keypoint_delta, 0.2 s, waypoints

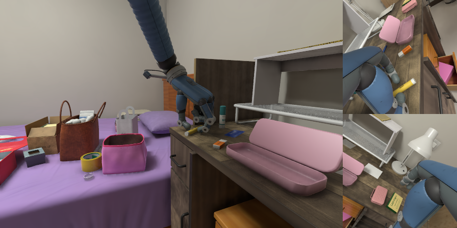R 206 -88 6, 0 100 0, 93 0 36, 154, tips 26 -17 196, 37 167 199, 7 168 200, -22 168 194. L 91 182 626, 6 99 8, -78 0 63, 16, tips 29 -45 176, 31 -104 179, 11 -70 120, -18 -65 107. Camera 941, 0 18 98, 100 1 0

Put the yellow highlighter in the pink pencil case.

R500500500 L499506500504501497497501503t500500500i500500500m500500500r500500501
